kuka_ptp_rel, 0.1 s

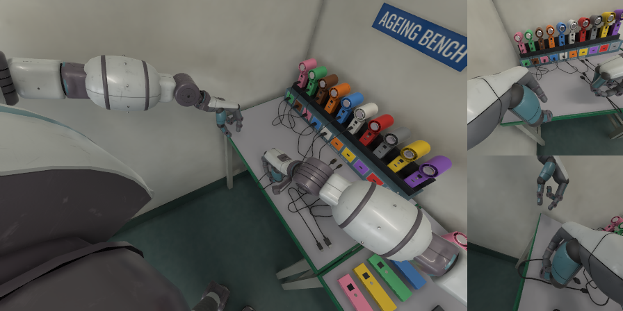R joints 58 31 -85 111 27 -47 39, 507 140 59, 3 15 -99, 62 77 14, 0, tips 24 47 133, 28 62 135, 9 56 79. L joints 57 78 -74 111 80 -27 18, 560 335 132, -8 -34 -94, -95 30 -2, 12, tips 21 -35 153, 23 -81 155, 9 -54 92. Torso joints 555. Base. Camera 108 39 743, 47 31 -82, 54 -84 0

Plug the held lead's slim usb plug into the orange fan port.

R: PTP_REL {A1 -2.50, A2 -0.26, A3 3.37, A4 2.47, A5 -3.52, A6 -3.41, A7 5.81}
L: PTP_REL {A1 0.01, A2 -0.02, A3 0.00, A4 -0.08, A5 0.15, A6 0.01, A7 -0.15}
L: GRIP(11.8)
